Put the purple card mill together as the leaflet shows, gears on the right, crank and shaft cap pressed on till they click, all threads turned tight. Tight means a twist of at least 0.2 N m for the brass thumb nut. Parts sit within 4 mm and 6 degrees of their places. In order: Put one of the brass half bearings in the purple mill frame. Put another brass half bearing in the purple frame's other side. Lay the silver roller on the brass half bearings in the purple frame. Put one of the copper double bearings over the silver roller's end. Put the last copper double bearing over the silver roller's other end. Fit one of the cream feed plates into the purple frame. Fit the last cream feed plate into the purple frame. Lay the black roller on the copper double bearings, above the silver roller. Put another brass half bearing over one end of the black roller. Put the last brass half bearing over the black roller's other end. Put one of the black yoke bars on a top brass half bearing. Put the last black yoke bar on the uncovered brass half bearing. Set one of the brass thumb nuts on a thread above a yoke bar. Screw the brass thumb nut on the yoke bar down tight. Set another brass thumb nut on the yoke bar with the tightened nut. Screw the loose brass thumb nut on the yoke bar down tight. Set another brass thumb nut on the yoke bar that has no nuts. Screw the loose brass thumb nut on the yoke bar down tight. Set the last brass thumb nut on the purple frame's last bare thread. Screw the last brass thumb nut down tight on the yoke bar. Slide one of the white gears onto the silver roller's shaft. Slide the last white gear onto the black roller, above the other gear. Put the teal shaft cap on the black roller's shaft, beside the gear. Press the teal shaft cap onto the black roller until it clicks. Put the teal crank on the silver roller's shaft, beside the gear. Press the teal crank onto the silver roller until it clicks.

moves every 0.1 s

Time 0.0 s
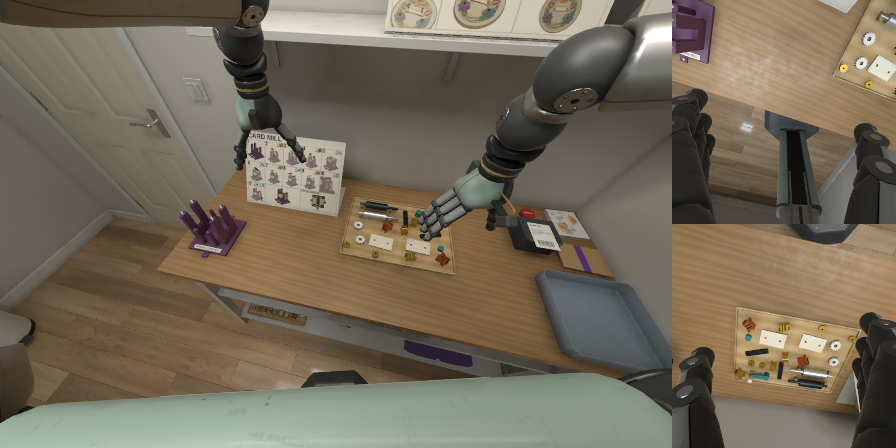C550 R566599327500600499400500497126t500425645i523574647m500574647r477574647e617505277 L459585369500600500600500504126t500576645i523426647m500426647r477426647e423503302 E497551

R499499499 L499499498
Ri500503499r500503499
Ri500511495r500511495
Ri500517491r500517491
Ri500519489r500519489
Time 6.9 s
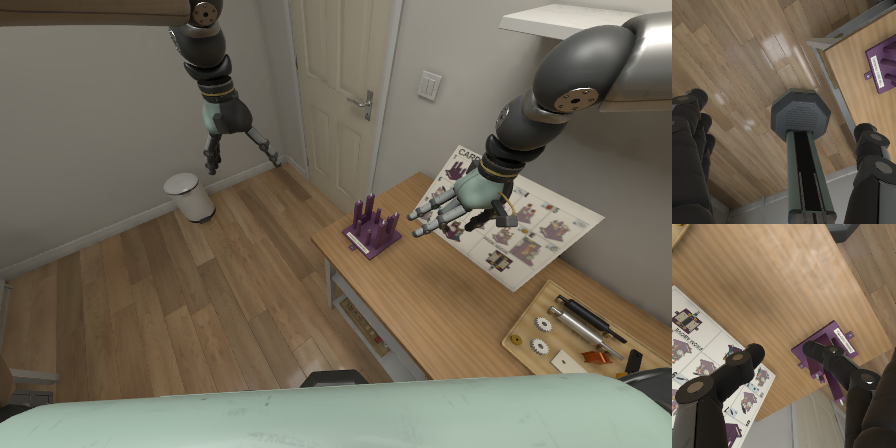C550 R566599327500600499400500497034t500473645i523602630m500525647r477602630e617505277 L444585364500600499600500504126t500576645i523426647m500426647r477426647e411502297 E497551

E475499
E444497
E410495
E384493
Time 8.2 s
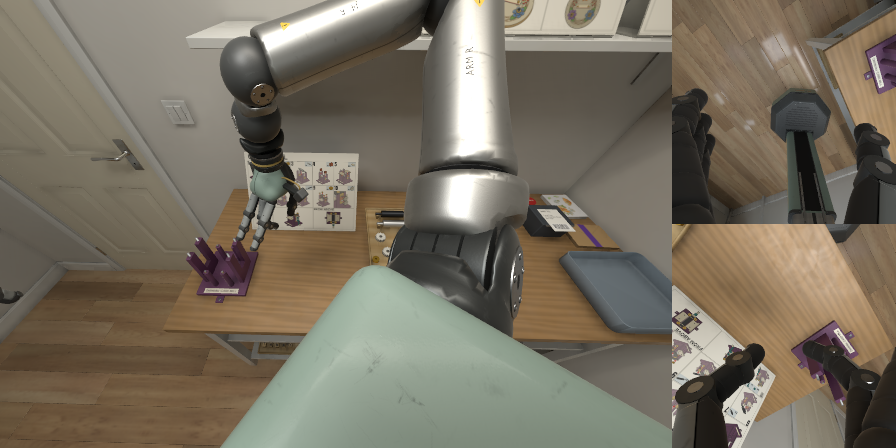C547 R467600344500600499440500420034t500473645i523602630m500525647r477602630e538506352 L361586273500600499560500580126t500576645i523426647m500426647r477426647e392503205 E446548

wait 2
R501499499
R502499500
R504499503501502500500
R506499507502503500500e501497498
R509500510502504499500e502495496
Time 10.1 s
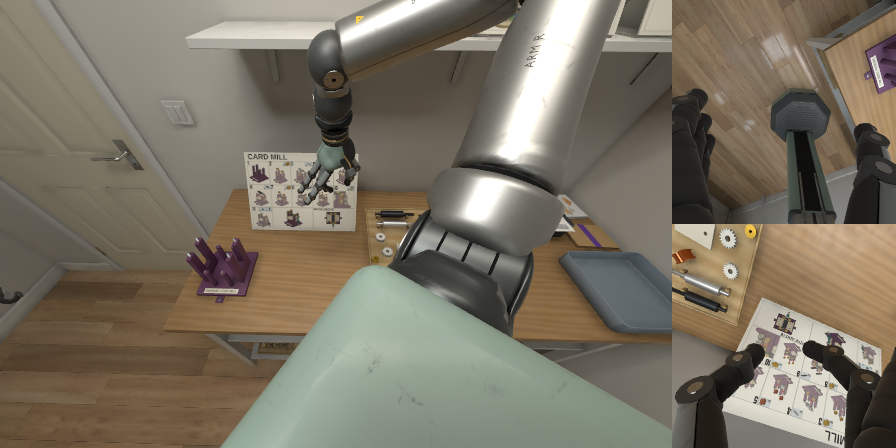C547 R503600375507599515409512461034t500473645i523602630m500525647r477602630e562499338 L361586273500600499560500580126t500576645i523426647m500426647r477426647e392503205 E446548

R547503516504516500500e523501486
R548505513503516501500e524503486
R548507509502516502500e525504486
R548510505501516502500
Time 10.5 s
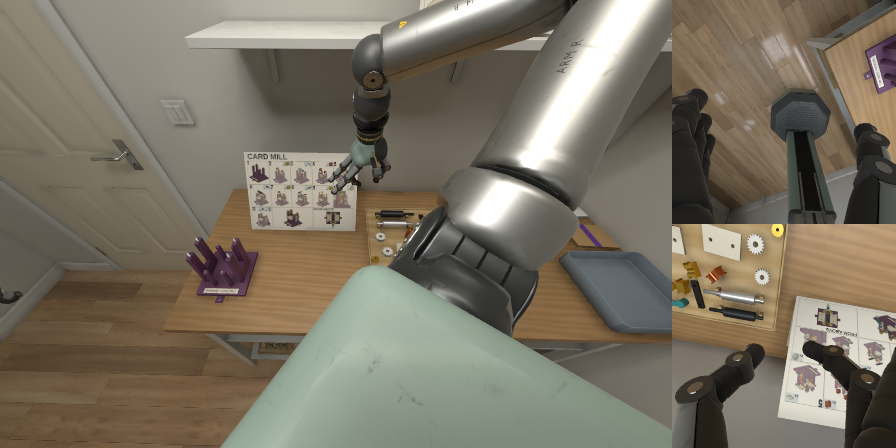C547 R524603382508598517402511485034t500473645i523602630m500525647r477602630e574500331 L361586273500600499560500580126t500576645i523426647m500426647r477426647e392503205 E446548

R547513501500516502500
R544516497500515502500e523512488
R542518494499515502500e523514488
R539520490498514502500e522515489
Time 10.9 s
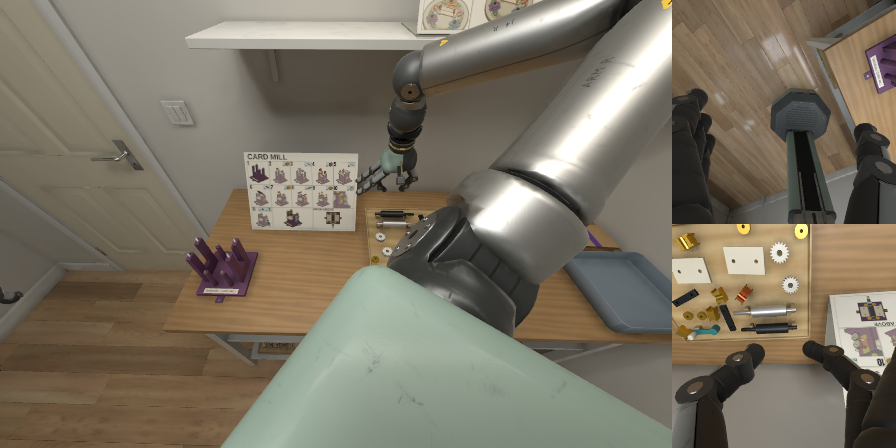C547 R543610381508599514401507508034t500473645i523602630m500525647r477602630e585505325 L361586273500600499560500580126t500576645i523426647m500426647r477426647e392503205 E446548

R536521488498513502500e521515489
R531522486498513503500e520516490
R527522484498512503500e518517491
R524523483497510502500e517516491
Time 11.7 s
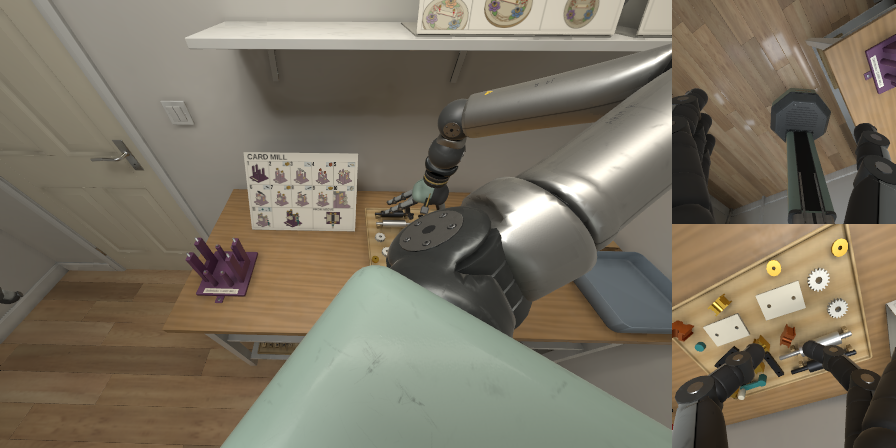C547 R564630369502600504408501539034t500473645i523602630m500525647r477602630e600519315 L360586273500600499560500580126t500576645i523426647m500426647r477426647e392503205 E446548

R508514486498505501500e507511497
R505512489498504501500e505509498
R504509491499503501500e504508498 L500500498
R503506493499502501500e503505499
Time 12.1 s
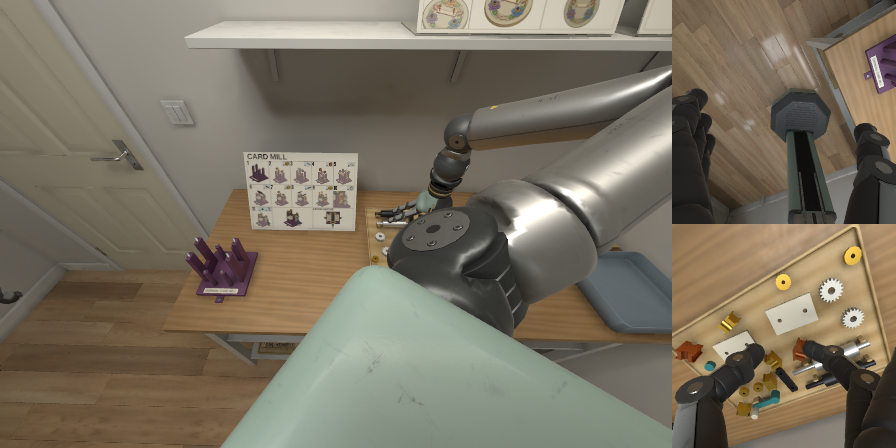C547 R567636365501600501410500544034t500473645i523602630m500525647r477602630e603523314 L360586273500600499560500580126t500576645i523426647m500426647r477426647e392503205 E446548

R502503495e502503500
R500500497500501500500
R500499498
hold
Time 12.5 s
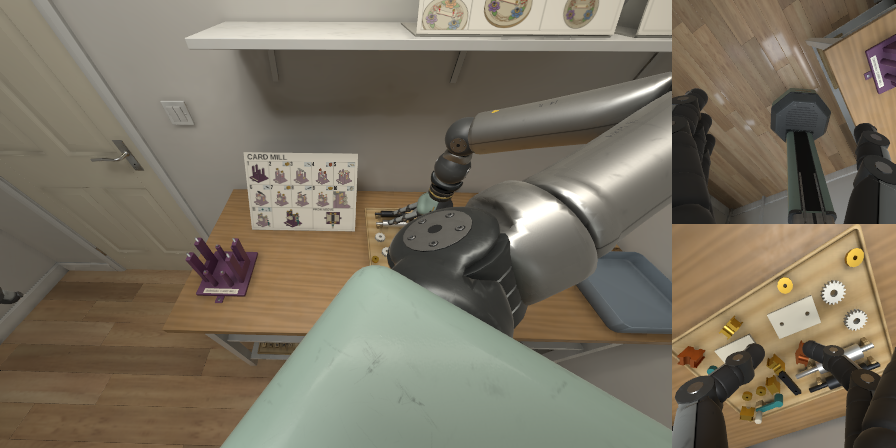C547 R567637364500600500411500546034t500473645i523602630m500525647r477602630e604524313 L360586273500600499560500580126t500576645i523426647m500426647r477426647e392503205 E446548

hold
hold
R504509497500508501500t500502500i500501499m500498500r500501499
R511520495500517501500t500503499m500496499
R524526494501527501500t500509498i500499501m500486496r500499501
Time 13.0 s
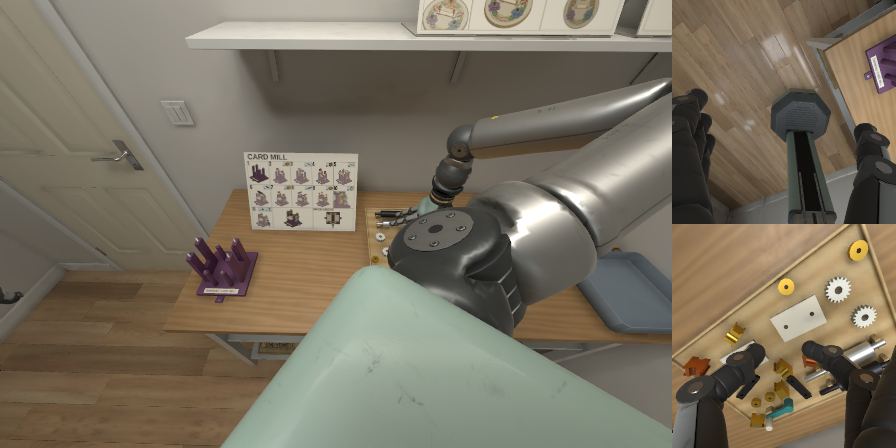C547 R569642363500600500417500556032t500474645i523601630m500523647r477601630e604525314 L360586273500600499560500580126t500576645i523426647m500426647r477426647e392503205 E446548

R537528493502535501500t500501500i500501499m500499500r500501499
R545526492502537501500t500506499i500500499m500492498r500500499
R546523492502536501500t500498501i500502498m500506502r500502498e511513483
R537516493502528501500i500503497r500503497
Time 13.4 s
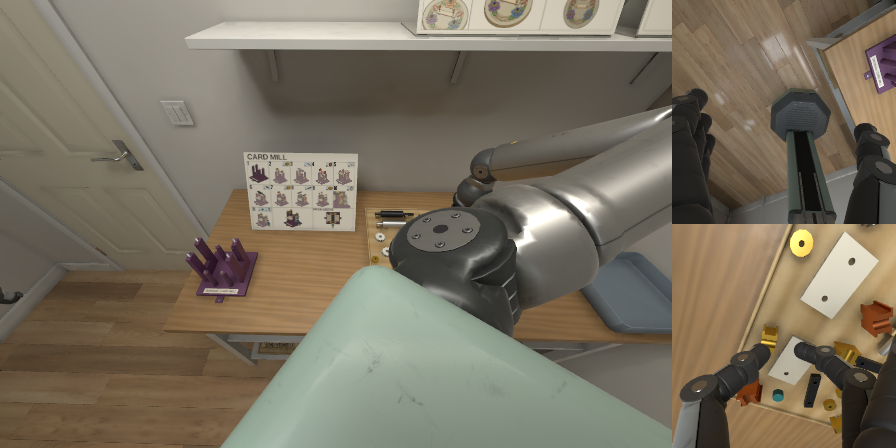C547 R587654360499600502458498591020t500479644i523599632m500517645r477599632e608530307 L360586273500600499560500580126t500576645i523426647m500426647r477426647e391503205 E446548

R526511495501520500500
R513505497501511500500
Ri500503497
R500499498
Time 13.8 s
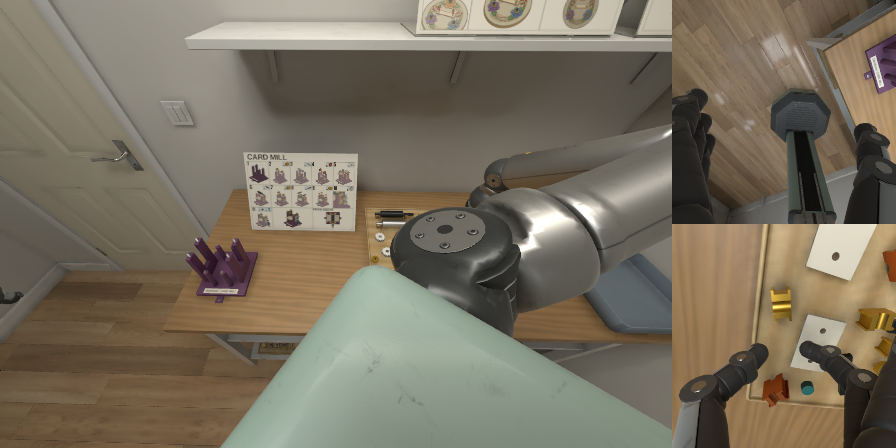C547 R593657359499600503477496597028t500476645i523600632m500522647r477600632e610532305 L360586273500600499560500580126t500576645i523426647m500426647r477426647e391504205 E446548

hold
R501499499500498500500i500503498
R501498499500488500500
R502497499500476500500i500504497
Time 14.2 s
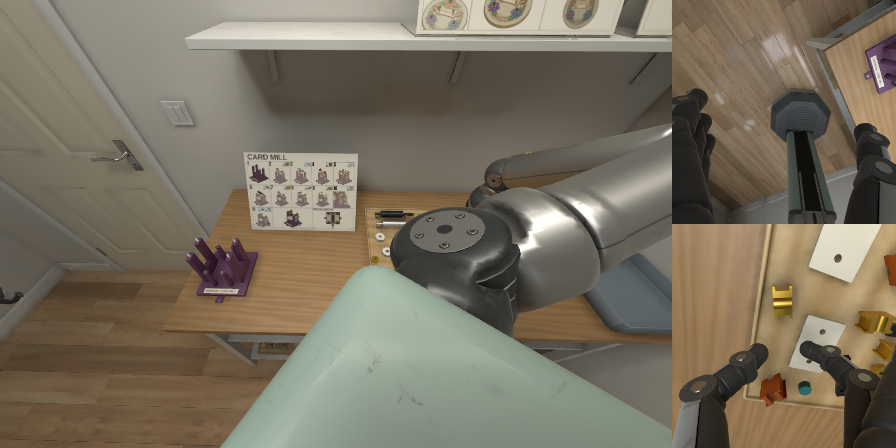C547 R594657359499600503469496595028t500476645i523601631m500522647r477600632e609532305 L360586273500600499560500580126t500576645i523426647m500426647r477426647e391504205 E446548

R502496499500466499500i500502498
R503495498500459499500r500504496e494489506
R501495498499455500500e494490507
R500496499499455500500i500502498
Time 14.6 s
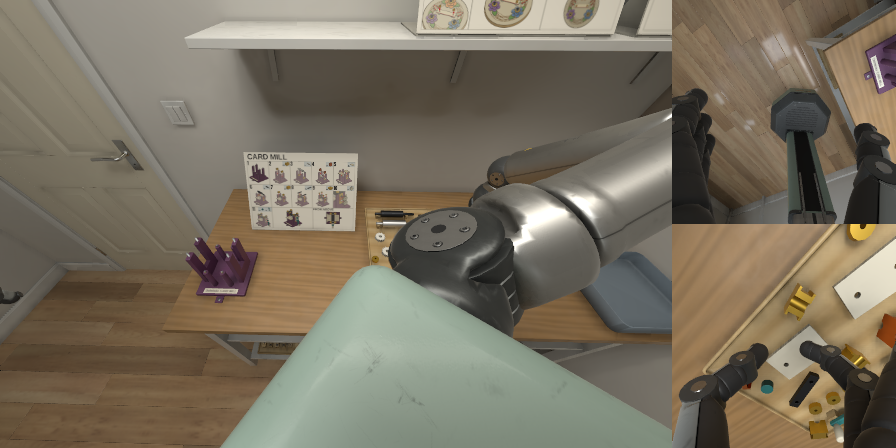C547 R595655359497600502421497562028t500476645i523601631m500522647r477600631e607527308 L360586273500600499560500580126t500576645i523426647m500426647r477426647e392503205 E446548

R498499498500455500500
R496500498500455500500
R495500498500455500500
R495500498500454499500
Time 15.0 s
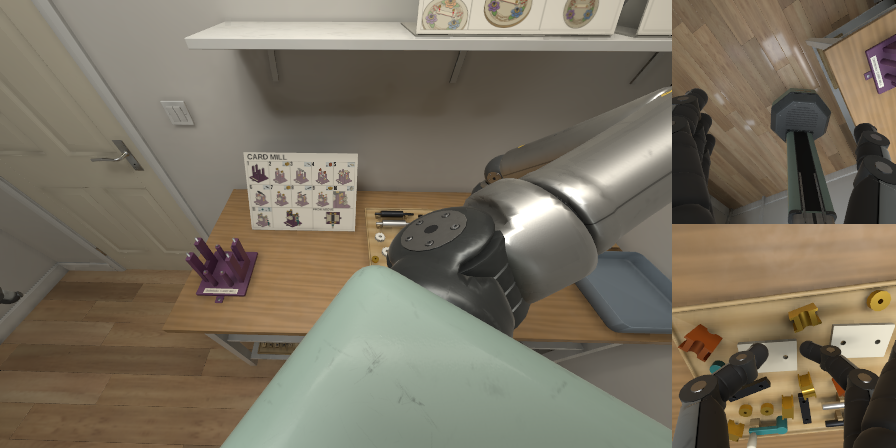C547 R593655359496600500400496498028t500476645i523601631m500522647r477600631e603522313 L360586273500600499560500580126t500576645i523426647m500426647r477426647e391503205 E446548

R495501498500455499500e491495513
R495501498500455500500e492496512
R495500499500455500500e491495513
R495500498500455500500e490495513
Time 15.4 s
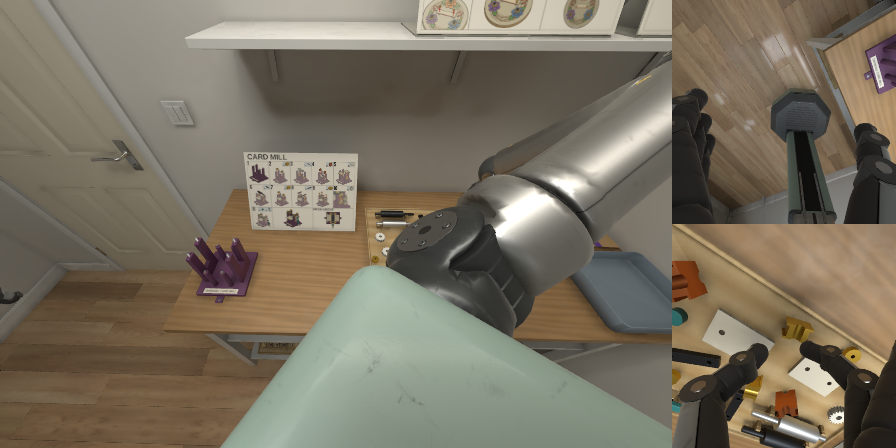C547 R591656359498600498424497435028t500476645i523601631m500522647r477600631e599520319 L360586273500600499560500580126t500576645i523426647m500426647r477426647e392503205 E446548

R494501498500456500500e490496513
R494500498500455499500e490496512
R494500498500455499500
R495501498499457500500
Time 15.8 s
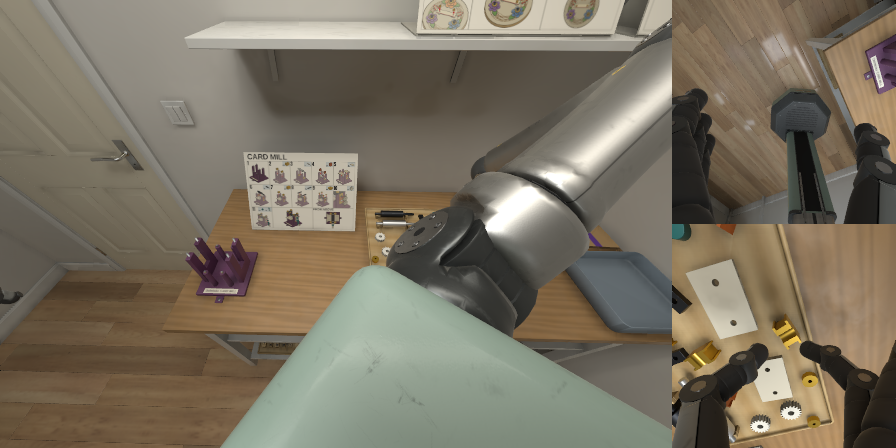C547 R588657358500600497482497402028t500476645i523601631m500522647r477600631e595517324 L360586273500600499560500580126t500576645i523426647m500426647r477426647e392503205 E446548

R496500498500463500500
R497500498500472500500
R498499499500485500500
hold
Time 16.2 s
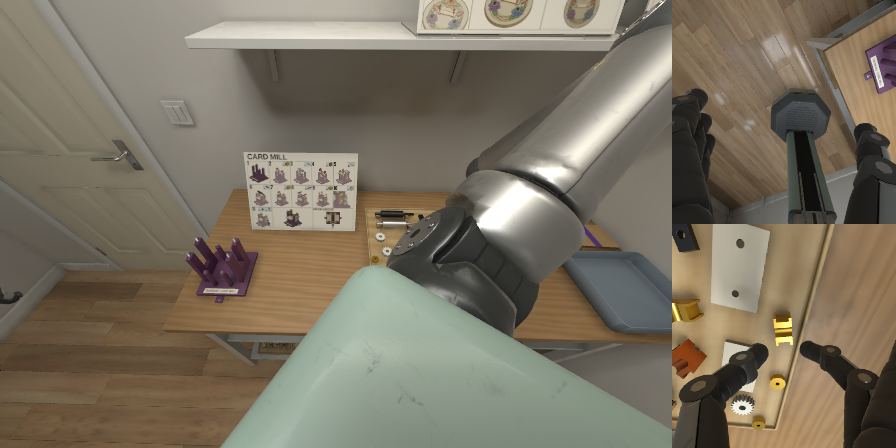C547 R587657358501600496524496403028t500476645i523601631m500522647r477600631e592516327 L360586273500600499560500580126t500576645i523426647m500426647r477426647e392503205 E446548

R501499498
hold
R500501499
R499509499
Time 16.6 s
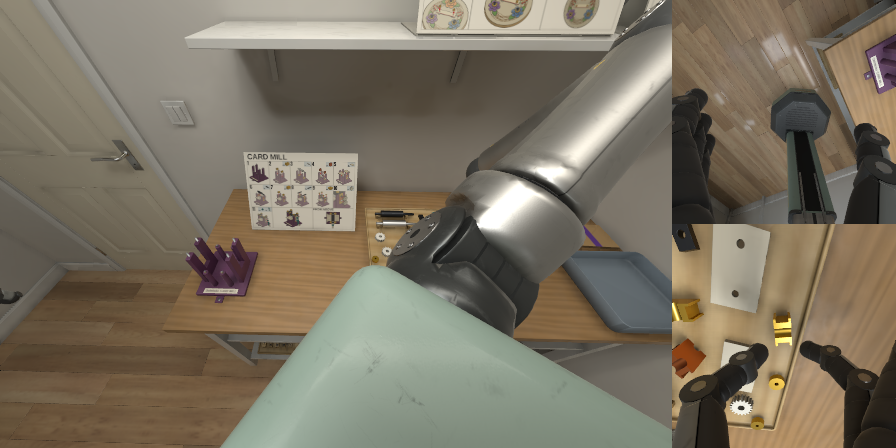C547 R587657358501600496524496403028t500476645i523601631m500522647r477600631e592516327 L360586273500600499560500580126t500576645i523426647m500426647r477426647e392503205 E446548

R498518498
R497519498
R498516499
R500512499
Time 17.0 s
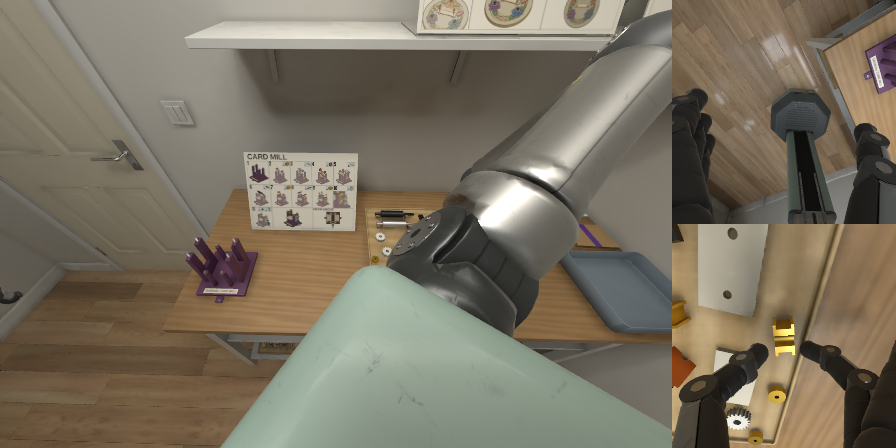C547 R586664358501600496524496403028t500476645i523601631m500522647r477600631e592522331 L360586273500600499560500580126t500576645i523426647m500426647r477426647e392503205 E446548

R500510498
R500508498
R500508499
R501505499
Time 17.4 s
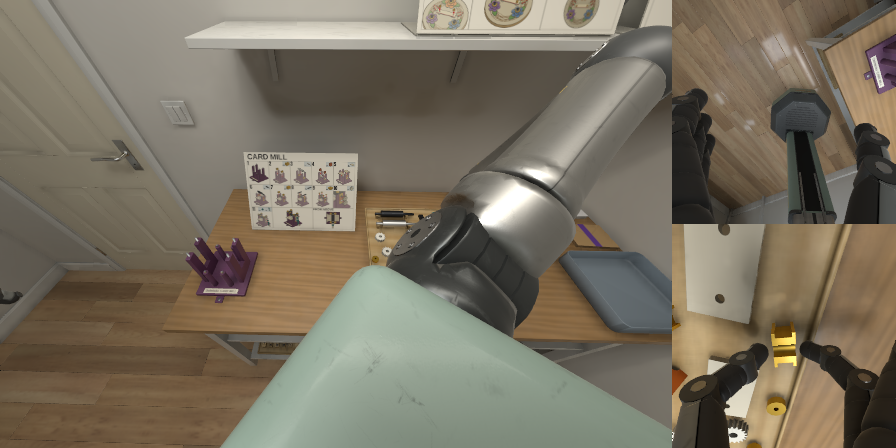C547 R586670358501600496524496403028t500476645i523601631m500522647r477600631e592526334 L360586273500600499560500580126t500576645i523426647m500426647r477426647e392503205 E446548

R500502499e503504499
hold
R500499500
R500499502
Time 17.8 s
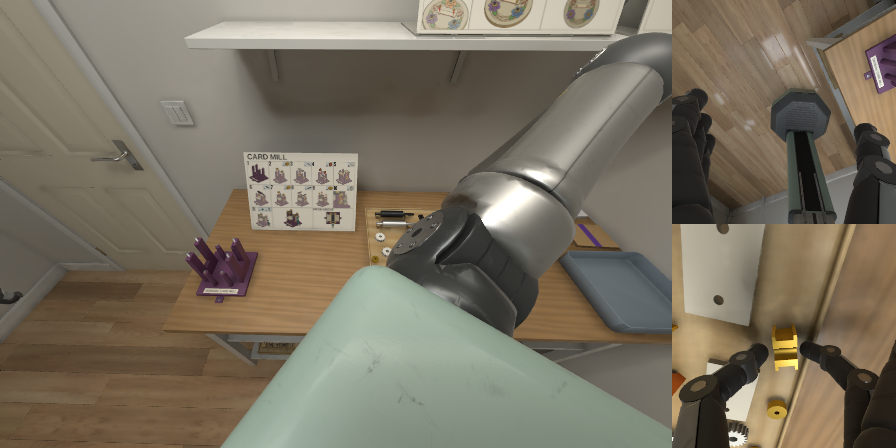C547 R586670358501600496524496403028t500476645i523601631m500522647r477600631e592527334 L360586273500600499560500580126t500576645i523426647m500426647r477426647e392503205 E446548

R499499504
R498499505
R498499505
hold
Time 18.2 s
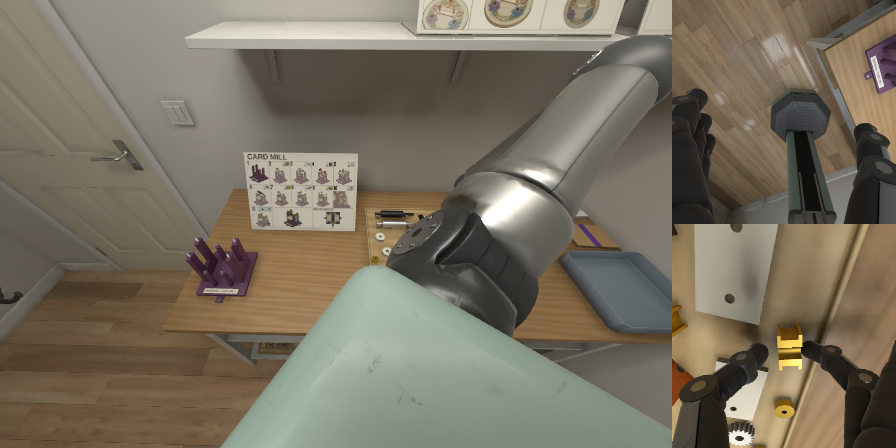C547 R585670361501600496524496403029t500476645i523601631m500523647r477600631e592527334 L360586273500600499560500580126t500576645i523426647m500426647r477426647e392503205 E446548

hold
hold
R501499497
R502499495501501500500
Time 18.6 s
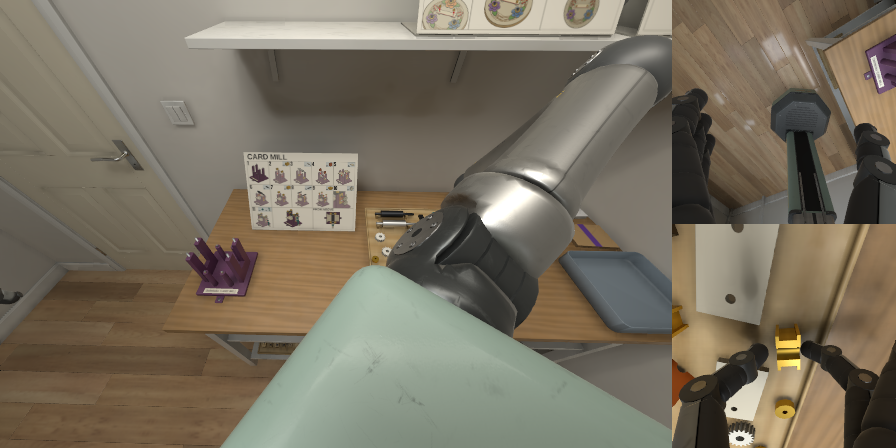C547 R585670360501600497524496403029t500476645i523601631m500523647r477600631e592527334 L360586273500600499560500580126t500576645i523426647m500426647r477426647e392503205 E446548

R502501495501502500500
R501502497
R500501498
hold
hold
